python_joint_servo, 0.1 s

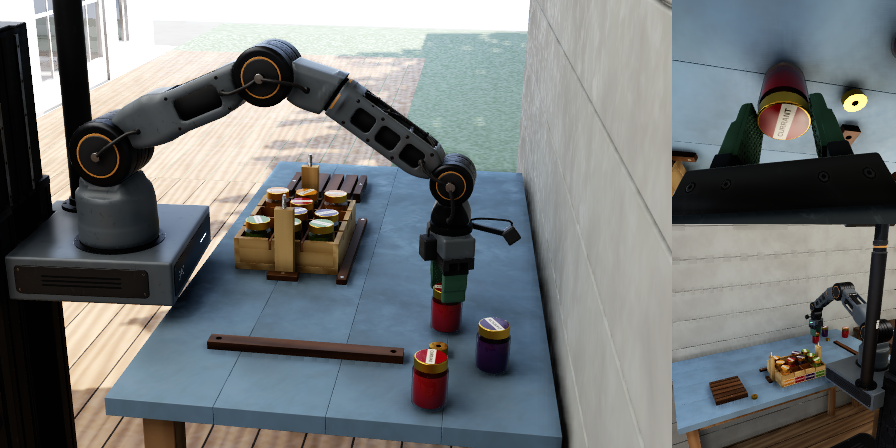R joints 8 57 67 0 56 -24, 637 -77 876, 0 0 -100, 28 -96 0, 48. Torso joints 513. Base. Camera 562 -1474 1492, -8 94 -34, 100 8 1
arm.servo_j([0.135, 0.987, 1.169, 0.006, 0.984, -0.422])
arm.gripper.move(0.048)
torso.move(0.513)
base.move(0.000, 0.000, 0.000)

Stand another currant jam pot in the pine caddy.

arm.servo_j([0.131, 0.972, 1.180, 0.001, 0.986, -0.420])
arm.gripper.move(0.039)
